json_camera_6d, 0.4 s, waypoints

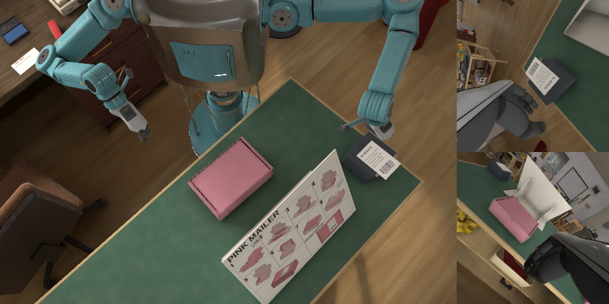R -270 -61 1104, 2 40 92, 66 68 -32, 0, tips 14 41 123, 21 51 125, 4 49 124. L 428 -88 1056, -1 -27 96, -77 -61 -18, 29, tips 15 -25 125, 21 -69 125, 4 -68 125. Base. Camera 1949, -9 -37 -92
{"right": {"position": [-0.270, -0.061, 1.104], "rotation": [0.753, -0.608, 0.250, 0.657, 0.685, -0.315], "gripper": 0.000, "thumb": [0.014, 0.041, 0.123], "index": [0.021, 0.051, 0.125], "middle": [0.004, 0.049, 0.124]}, "left": {"position": [0.428, -0.088, 1.056], "rotation": [-0.638, 0.744, 0.198, -0.770, -0.613, -0.178], "gripper": 0.029, "thumb": [0.015, -0.025, 0.125], "index": [0.021, -0.069, 0.125], "middle": [0.004, -0.068, 0.125]}, "base": [0.000, 0.000, 0.000]}

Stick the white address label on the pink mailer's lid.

{"right": {"position": [-0.270, -0.061, 1.104], "rotation": [0.753, -0.608, 0.250, 0.657, 0.685, -0.315], "gripper": 0.000, "thumb": [0.015, 0.043, 0.123], "index": [0.021, 0.048, 0.124], "middle": [0.004, 0.049, 0.124]}, "left": {"position": [0.518, 0.053, 1.056], "rotation": [-0.726, 0.660, -0.196, -0.591, -0.743, -0.313], "gripper": 0.029, "thumb": [0.015, -0.025, 0.125], "index": [0.021, -0.069, 0.126], "middle": [0.004, -0.069, 0.125]}, "base": [0.000, 0.000, 0.000]}
